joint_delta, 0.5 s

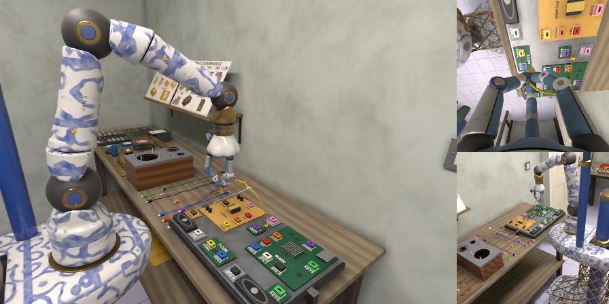R joints 10 6 -3 114 0 60 24, 425 -77 253, 1 0 -100, 81 -59 1, 1, tips 0 -12 147, 7 1 146, -6 0 145. Torso joints 564. Base. Camera 17 -637 588, 57 75 -33, 80 -60 2

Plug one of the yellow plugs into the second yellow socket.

R519522485662504318463499t500513493i493496497m507494495 B500500500
